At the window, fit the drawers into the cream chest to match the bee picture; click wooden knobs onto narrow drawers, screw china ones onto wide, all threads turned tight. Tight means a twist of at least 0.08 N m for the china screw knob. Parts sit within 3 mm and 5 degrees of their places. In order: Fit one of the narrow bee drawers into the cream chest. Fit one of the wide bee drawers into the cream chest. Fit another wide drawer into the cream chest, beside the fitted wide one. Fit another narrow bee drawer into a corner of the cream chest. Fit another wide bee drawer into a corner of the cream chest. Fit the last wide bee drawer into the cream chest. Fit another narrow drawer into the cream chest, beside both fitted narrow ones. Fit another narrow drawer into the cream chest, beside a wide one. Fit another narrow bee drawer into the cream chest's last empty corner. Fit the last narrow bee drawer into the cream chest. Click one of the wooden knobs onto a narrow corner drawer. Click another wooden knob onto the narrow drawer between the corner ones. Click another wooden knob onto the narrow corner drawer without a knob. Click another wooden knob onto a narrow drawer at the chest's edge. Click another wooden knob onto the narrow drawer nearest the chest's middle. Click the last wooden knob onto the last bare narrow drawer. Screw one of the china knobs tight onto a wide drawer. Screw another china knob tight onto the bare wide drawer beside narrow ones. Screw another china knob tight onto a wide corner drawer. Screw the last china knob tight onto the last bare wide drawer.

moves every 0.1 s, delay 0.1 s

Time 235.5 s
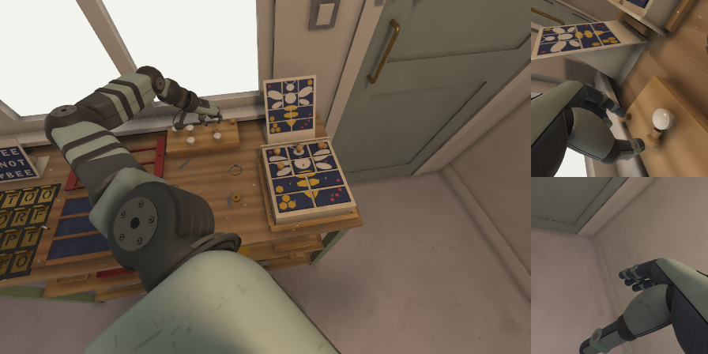C558 R626589234500600500573500569081t513490603i518589604m503590605r489590602e556507230 L449648402494598519404500471021t513484604i513437605m505464562r492466555e409577327 E547558

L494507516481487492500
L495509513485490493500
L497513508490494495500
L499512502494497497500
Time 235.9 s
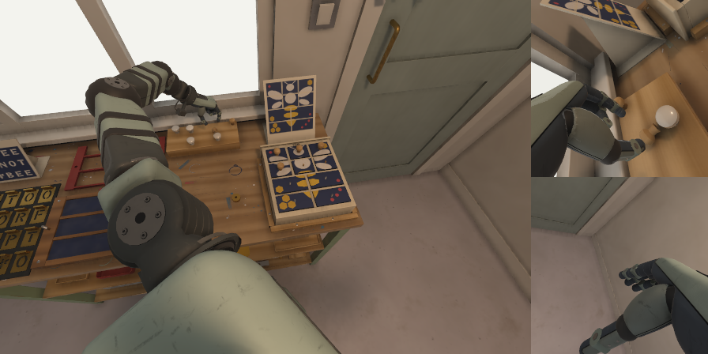C558 R625589233500600500573500569081t513490603i518589604m503590605r489590602e556507229 L447652408505600491411500455022t513485604i513437605m505464562r492466555e425574339 E547558

L499506499
L500500498
L500498498
hold
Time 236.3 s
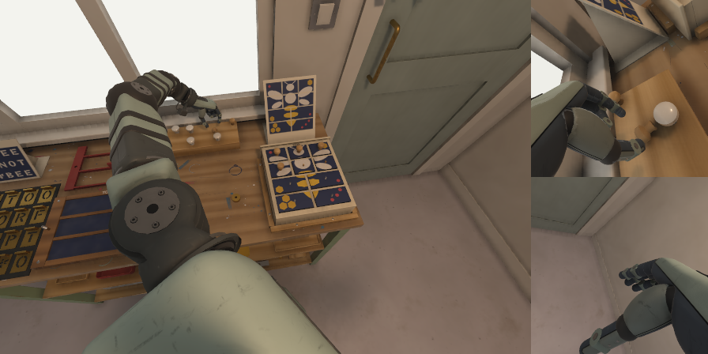C558 R625588233500600500573500569081t513490603i518589604m503590605r489590602e556507229 L447655409507599486412500453022t513485604i513437605m505464562r492466555e429578341 E547558

L500503498
L500511498501499500500
L500517497
L500517497
